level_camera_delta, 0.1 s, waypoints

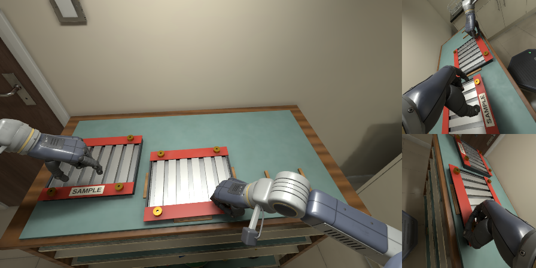R 70 560 233, 0 100 1, -81 0 58, 0, tips 21 41 104, 19 53 106, 6 45 63, -10 43 56, -22 42 51. L -317 452 282, 1 100 0, -97 1 -24, 47, tips 15 -4 123, 15 -89 124, 7 -43 74, -10 -40 66, -22 -39 60. Base. Camera 1457, 0 72 69, 100 0 0

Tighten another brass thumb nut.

R501500500500500500500t497501503i500498502m500499511r500498510l501497509 L499501500500500500499t500500500i500501499m500500499r500500500l500500500 B500500501
